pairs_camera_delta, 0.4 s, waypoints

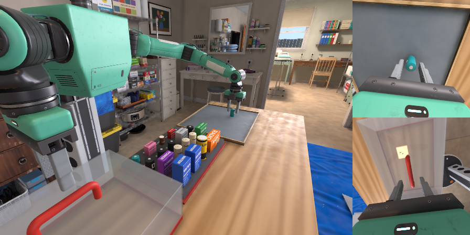R -200 97 286, 2 92 39, -85 -20 50, 46. L 348 -44 1042, 1 92 40, 77 25 -59, 42. Camera 608, -1 -92 -39

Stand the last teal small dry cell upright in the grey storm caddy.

L: position x=+0 y=-3 z=-1 rotation rx=+0.0 ry=+0.0 rz=+0.0 grip=-21
